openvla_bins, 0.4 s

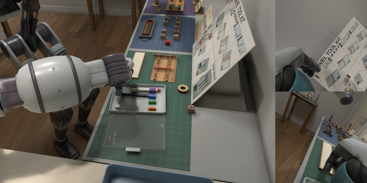R -54 -30 964, 2 57 82, 25 -80 55, 28, tips 24 25 133, 25 92 135, 9 54 93. L 223 -511 982, 3 75 66, -78 -39 48, 119, tips 21 14 152, 30 -130 154, 6 -130 154. Camera 643, -3 -75 -66

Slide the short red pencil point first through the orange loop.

124 133 139 127 138 124 60 128 128 128 128 128 128 128 128 128 128 128 128 128 128 128 255 128 128 128 128 128 128 128 128 128
